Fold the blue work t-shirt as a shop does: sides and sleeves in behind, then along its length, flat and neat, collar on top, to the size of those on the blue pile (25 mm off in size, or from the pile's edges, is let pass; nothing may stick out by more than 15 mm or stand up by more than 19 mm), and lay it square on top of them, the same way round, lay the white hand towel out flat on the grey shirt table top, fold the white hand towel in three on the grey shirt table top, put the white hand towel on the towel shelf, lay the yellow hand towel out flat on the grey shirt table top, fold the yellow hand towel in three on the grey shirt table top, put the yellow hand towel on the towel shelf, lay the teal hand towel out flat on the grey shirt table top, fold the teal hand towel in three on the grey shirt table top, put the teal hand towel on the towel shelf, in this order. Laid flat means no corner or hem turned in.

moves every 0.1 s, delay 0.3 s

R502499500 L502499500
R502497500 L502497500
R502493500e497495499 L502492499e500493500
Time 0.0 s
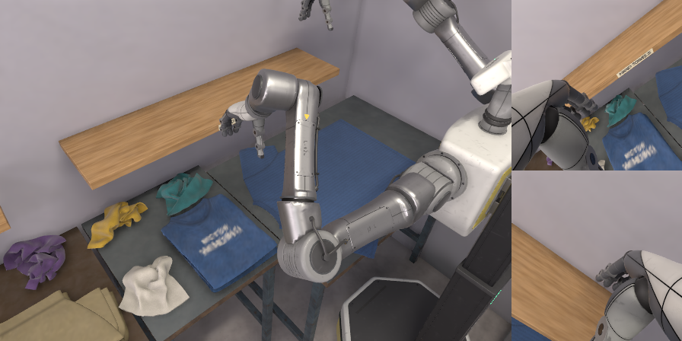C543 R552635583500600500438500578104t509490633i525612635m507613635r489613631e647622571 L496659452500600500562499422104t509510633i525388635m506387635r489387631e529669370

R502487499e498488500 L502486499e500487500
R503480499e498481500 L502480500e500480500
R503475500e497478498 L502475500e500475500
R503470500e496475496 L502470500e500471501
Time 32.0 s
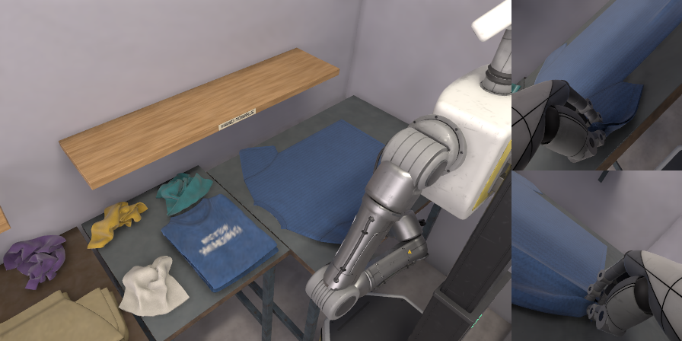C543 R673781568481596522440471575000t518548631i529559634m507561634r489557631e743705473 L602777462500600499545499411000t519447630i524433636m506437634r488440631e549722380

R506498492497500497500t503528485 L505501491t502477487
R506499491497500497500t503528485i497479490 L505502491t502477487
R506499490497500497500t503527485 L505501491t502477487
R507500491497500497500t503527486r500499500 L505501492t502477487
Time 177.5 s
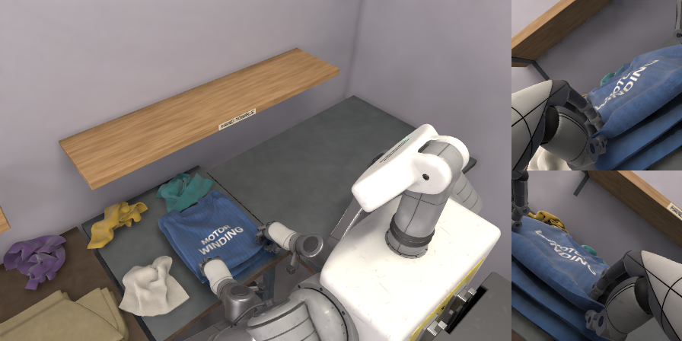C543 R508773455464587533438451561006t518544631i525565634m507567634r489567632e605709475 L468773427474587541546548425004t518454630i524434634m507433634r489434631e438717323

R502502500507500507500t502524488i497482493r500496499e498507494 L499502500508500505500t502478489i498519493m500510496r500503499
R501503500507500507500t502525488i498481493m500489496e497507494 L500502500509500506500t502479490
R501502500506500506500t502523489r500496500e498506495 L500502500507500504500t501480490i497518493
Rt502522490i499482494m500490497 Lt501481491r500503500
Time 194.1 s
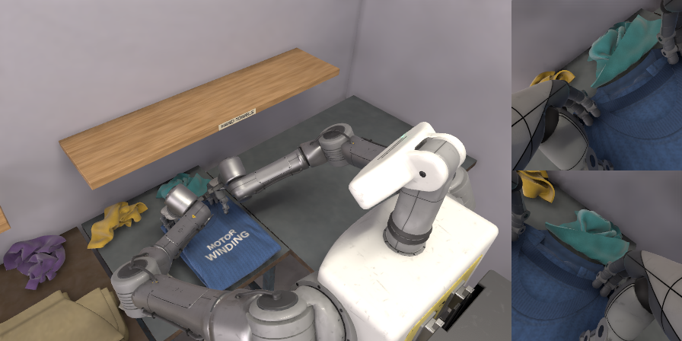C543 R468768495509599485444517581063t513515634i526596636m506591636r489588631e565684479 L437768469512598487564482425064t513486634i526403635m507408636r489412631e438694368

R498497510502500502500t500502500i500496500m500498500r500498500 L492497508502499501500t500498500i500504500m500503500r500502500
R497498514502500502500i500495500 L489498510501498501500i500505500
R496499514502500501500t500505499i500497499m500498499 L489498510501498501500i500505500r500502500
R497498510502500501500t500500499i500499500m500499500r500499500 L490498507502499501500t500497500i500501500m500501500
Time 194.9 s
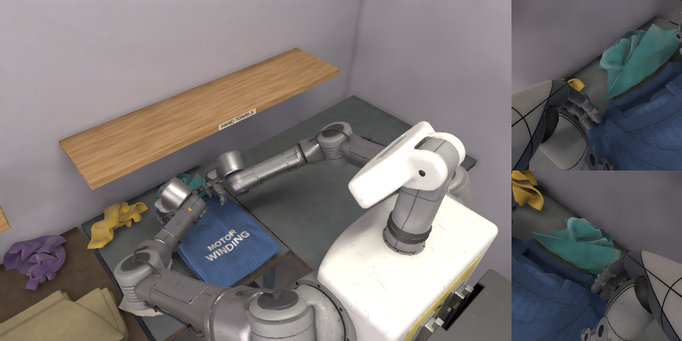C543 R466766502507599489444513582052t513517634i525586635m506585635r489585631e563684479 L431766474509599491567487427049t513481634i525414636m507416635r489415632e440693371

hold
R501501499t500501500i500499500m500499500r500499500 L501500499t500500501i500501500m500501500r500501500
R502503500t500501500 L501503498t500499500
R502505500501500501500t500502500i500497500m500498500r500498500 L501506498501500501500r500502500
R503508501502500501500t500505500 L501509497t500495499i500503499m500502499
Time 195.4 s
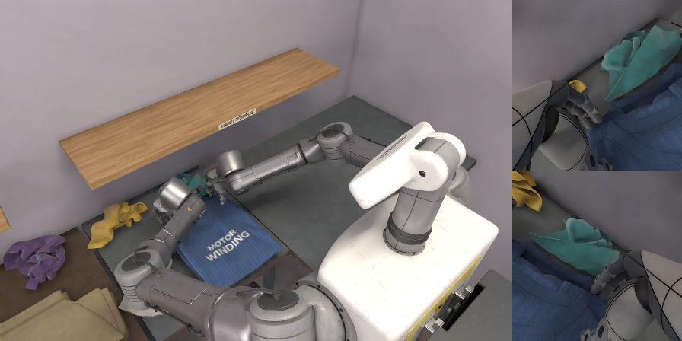C543 R466766503507599489444512582052t513517634i525585635m506585636r489585631e563684478 L431766475509599491567487427052t513483634i525415636m507415635r489415632e440693371

R503510500502500501500t500500501i500499500 L501510497501500502500t500499500i500501500m500501500
R503511501t500501500i500499500m500499500r500498500e497507497 L500511497501500502500t500498500i500501500r500503500
R503510501501500501500t500507499i500495499m500497499r500494500e497506497 L500510498502500502500t501488498i500507499m500504499r500506500e504505502
R502507501501500501500t500501500i500499500m500499500r500499500 L500508499t502476495i499514498m500507499
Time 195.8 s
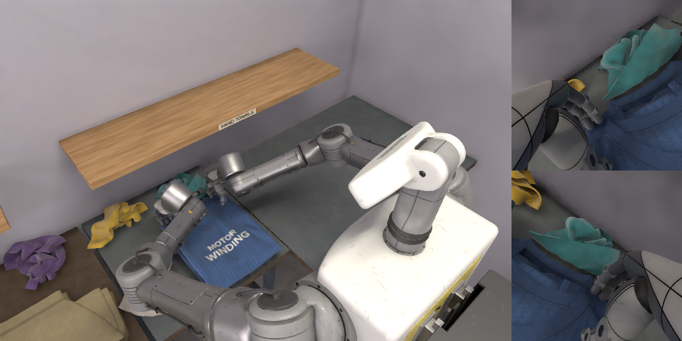C543 R466769503506599491443511582046t514520634i525582635m506583635r489583631e564686478 L431769474508599492567489427046t514480634i525418635m506417635r489417632e441696371

R502504499501500501500t500502500i500497500m500496500r500498500 L501504499t503467490i499519496m500511498r500504500
R503504497t500506499i500497500m500498500r500496500 Lt502475492i499515496m500510498r500504500
R504503497t502520495i499490498m500495499 L502502497t500488497i499510498m500509499r500507500
R504503497t503532490i498481496m500491498r500496500 L503502497t498499501i500505500r500507500
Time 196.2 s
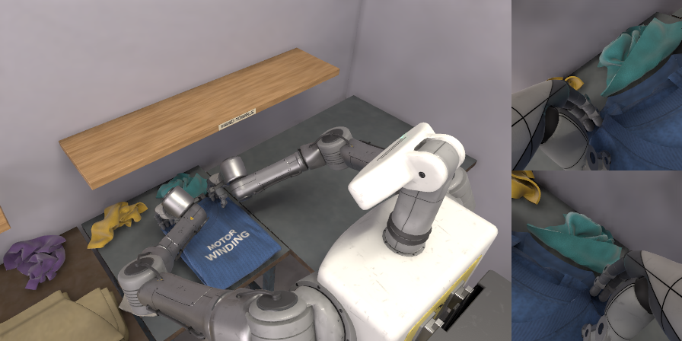C543 R467772504505600493443509582042t514522634i525580635m506581635r489580631e564688477 L430772474506600494567491427022t517464631i524428634m507422634r489422632e441697370

R504503497499500499500t503531488i498480495m500489497r500497500 L503502496499500499500t498502502i500504500r500506500
R503501497498500499500t501520492i499486496m500490498r500495500 L503502495t498504502i500503500m500503500r500505500
R503500496498500499500t500512496i499489497m500492499r500494500 L502501495498500498500t498505502i500502500m500502501r500504500
R503499496498500499500t499510497r500494500 L502501496t498506502i500501500m500500501r500503500
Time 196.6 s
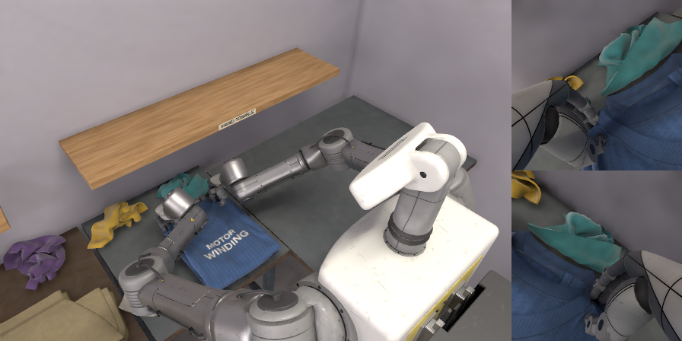C543 R467773503504600493443508582007t519547628i523566633m506573633r489575631e565688477 L431773474505600494567492426004t519452629i524435634m507431633r489430632e441697370

R503500497498500498500t500512495i499486496m500495500r500495500 L502501496498500498500t499499500i500503499m500502500r500502500
R502500497t500510496r500495500 L503502496498500498500t499494499i500505499m500503500
R502500497498500499500t500510496i499486496 L503501496498500498500t500487495i499509497m500505499
R502499497498500499500t499509497m500496499r500497500 L503499497t501483493i499512496m499506498r500502500
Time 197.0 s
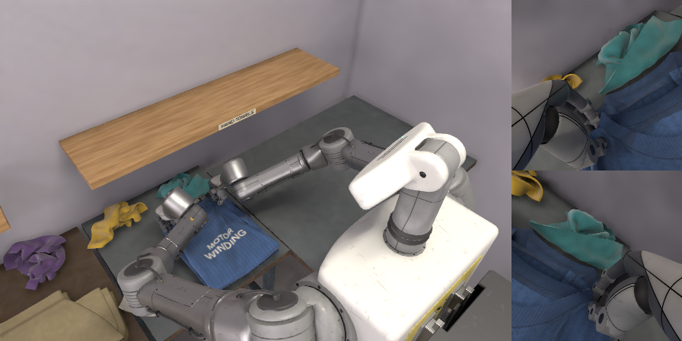C543 R468773502505599491443511582000t519551628i523566634m507565633r489568631e565688478 L431772473507599492567490427007t518457631i524435634m507433634r489435632e441697370

R502499498t500512495i499485495m500495499r500497500 L502498498498500499500t501481491i498513495m499507498
R502498498499500499500t500512495 L501498499498500499500t501481491i498513495r500502500
R501497498498500498500t501517491i498481493m499493497r500498500 L500498499498500498500t502478489i498516494m500507498r500503500
R501496499498500498500t501518491 L500498499498500498500t502478489i498517494m500507498
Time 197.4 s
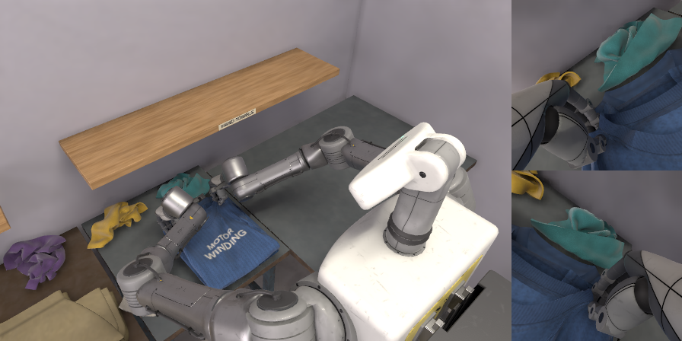C543 R469772502507599488443513581000t519551629i524566635m507564633r489564632e565687478 L432772472509599490567487427000t518452630i525438633m506436633r489436632e441696370

R500496499498500498500t501520490i498480492m500493497r500498500 L501497499498500498500t502477488i497518493m500508497r500503499
R500497500497500498500t502521489i498479491m500493497 L501496499497500498500t502476488i497518493m500508497
R500497500497500498500t502521489i498478491 L501496499498500498500t502477488r500502500
Rt502521489r500499500 Lt502478489r500502500
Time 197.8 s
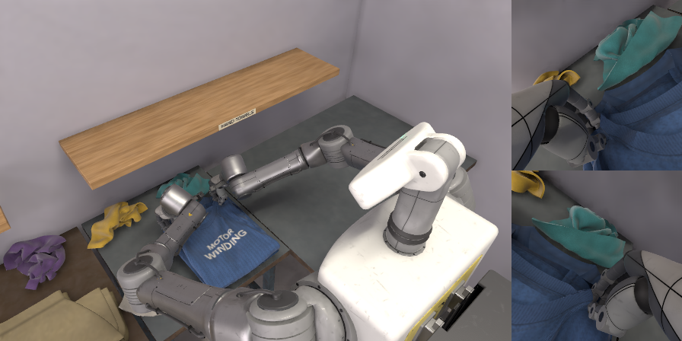C543 R469771502509599486444516581000t519551629i524565635m506561633r489561632e564686478 L432772472512599488566483427000t519452630i525438634m506439633r489439632e441695371

Rt501520489 Lt502480491i496516494m500507498
Rt501519490i495480492r500499500 Lt501482492i496514495m500506498
R501499499t502520489i494479491m500493497 Lt502475487i496518492m500508496r500502500
Rt502521489 Lt503473486i496520491m499509496
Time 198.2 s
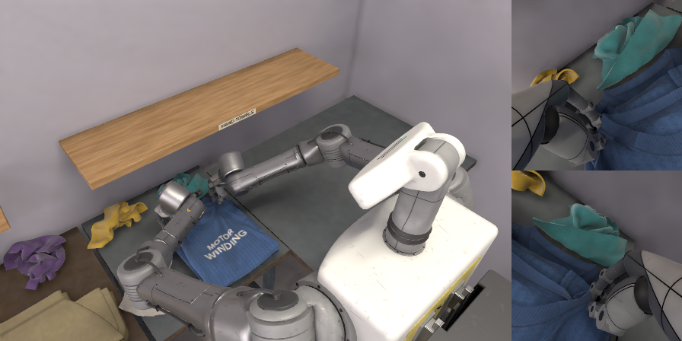C543 R469771502511598483444520580000t519552629i528564635m506560633r489560632e563685478 L432771472514598485566480428000t518452631i526439635m506440634r489442631e441694372

R501498499t502521488i495478491r500499500 L500498499t503473485
R500495501t502521488 L499496500t503473485
R499492502t502521489 L498493501t503473485m500510496r500501500
R498490503t502522489m500493498 L499490502t503473485
R498491502t502522488i494478491m500493497r500499500 L499491501t503472485
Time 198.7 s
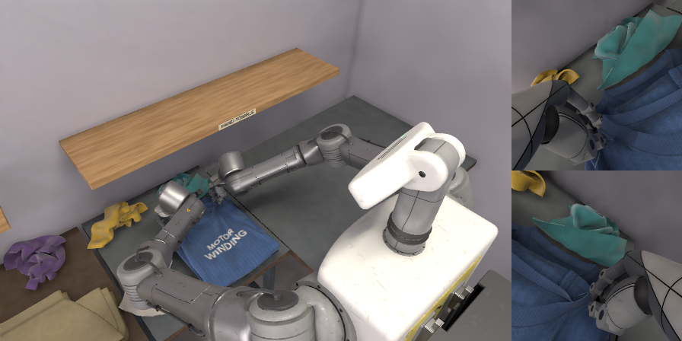C543 R469770502511598483444520580000t519552629i528564635m506560633r489558632e563685478 L432770472514598485566480428000t518451631i527440635m506441634r489444631e441694372

Rt502522488m500492497 Lt503472485i494520491
Rt502522487i493477490r500499500 Lt503472485
Rt502523487r500499500 Lt503472485i497522490r500501500
Rt502523487i495476490m499492496 Lt503472484
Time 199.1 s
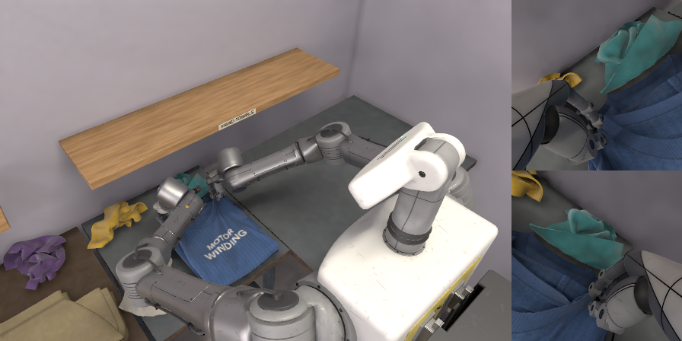C543 R468767503511598483444520580000t519553630i528564636m506560634r489557632e562683478 L431768473514598485566480428000t518451632i524438635m506441635r489444631e440693372

Rt502523487i500474489 Lt503473485
Rt502523487 Lt503473485i491519491m500510495
Rt502523487 Lt503473485i490518492r500501500
Rt502523487 Lt503473485
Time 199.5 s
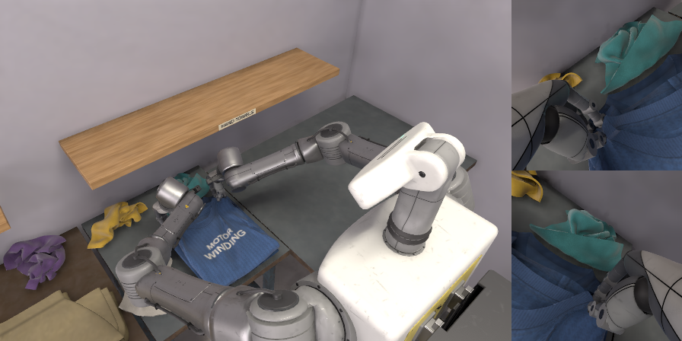C543 R468768503511598483444520580000t519552630i516566636m505557633r489557632e562683478 L431768473514598485566480428000t519450631i532442635m506442634r489445631e440693373

Rt502523487 Lt503473485
Rt502523487 L501498499t503473485
Rt502523487 Lt503473485
Rt502523487 Lt503473485
Rt502523487 Lt503473485
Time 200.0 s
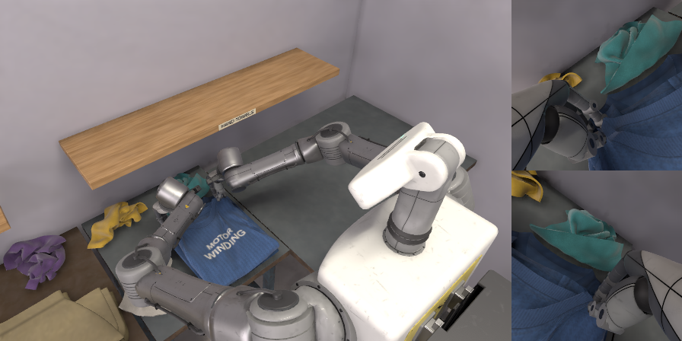C543 R468768503511598483444520580000t519552630i517567636m505557633r489557632e562683478 L431768473514598485566480428000t519449631i532442635m506441635r489446631e440693372

Rt502523487 Lt503473485
Rt502523487 Lt503473485
Rt502523487 Lt503473485
R501498500t502523487 L500499500t503473485
R500498501t502523487 L499499501t503473485
R499497502t502523487 L498498502t503473485
R499497503t502523487 L497497503t503473485
R498497504t502523487 L496497504t503473485
R498497505t502523487 L496497504t503473485
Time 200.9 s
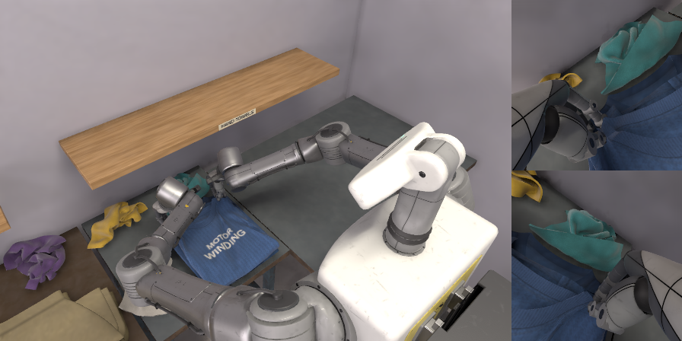C543 R468767503511598483444520580000t519552630i517567636m505557633r489557632e562683478 L430768473514598485566480428000t519449631i532442635m506441635r489446631e441692373

R498497505t502523487 L496497504t503473485
R497497505t502523487 L497496504500500500500t503473485
R497497504t502523487 L497496504t503473485
R498498503t502523487 L497497503t503473485
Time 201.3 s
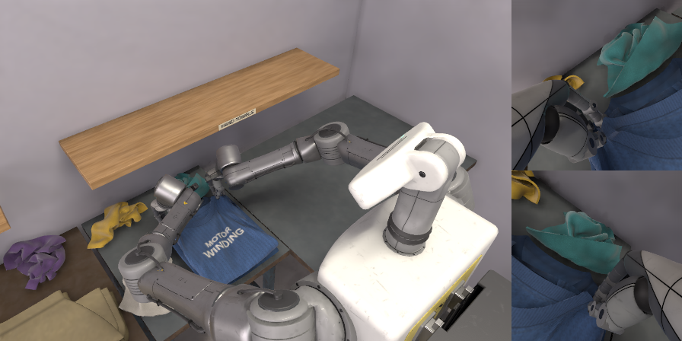C543 R466767506511598483444520580000t519552630i517567636m505557633r489557632e560683477 L429767475514598485566480428000t519449631i532442635m506441635r489446631e442692375

R500498501t502523487 L498498502t503473485
Rt502523487 Lt503473485
R501498499t502523487 Lt503473485
Rt502523487 Lt503473485
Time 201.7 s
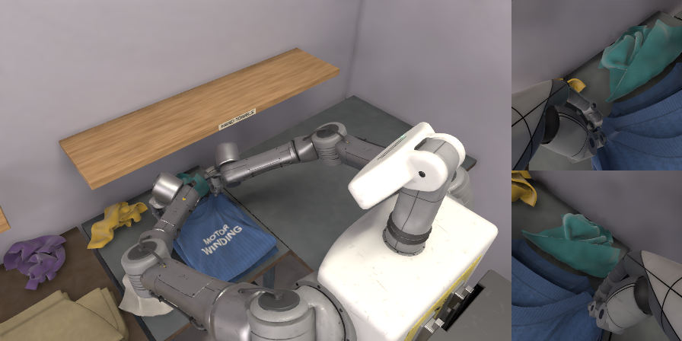C543 R465766508511598483444520580000t519552630i517567636m505557633r489557632e558683476 L427766477514598485566479428000t519449631i532442635m506441635r489446631e443691377

Rt502523487 Lt503473485
Rt502523487 Lt503473485
Rt502523487 Lt503473485
Rt502523487 Lt503473485
R501499500t502523487 L501499499t503473485
R500499500501500501500t502523487 L500499500501500501500t503473485
R499500501502500501500t502523487 L499500501502500502500t503473485
R499501502503500502500t502523487 L498501501502500502500t503473485
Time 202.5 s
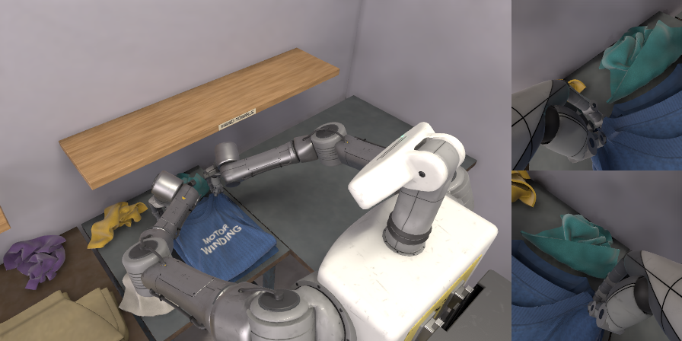C543 R465766508511598483444520580000t519552630i517567636m505557633r489557632e558683476 L427766477514598485566480428000t519449631i532442635m506441635r489446631e443691378

R499501502503500502500t502523487e497502498 L498503502503500503500t503473485
R499501502503500503500t502523487e497502498 L498503503503500503500t503473485
R499502502503500502500t502523487 L498503502503500503500t503473485
R500504502503500502500t502523487 L497502502503500502500t503473485
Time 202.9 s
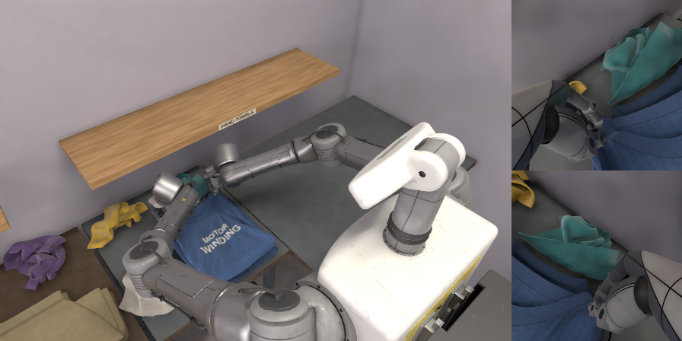C543 R464766509509599486444517581000t519552630i517567636m505557633r489557632e558683476 L426767478512598487566483427000t519449631i532442635m506441635r489446631e443692377

R500506501503500502500t502523487 L497505501502500502500t503473485
R499506502503500502500t502523487 L497506501502500502500t503473485
R500506501t502523487 L498505501502500502500t503473485
R500504501501501501500t502523487 L499504501t503473485
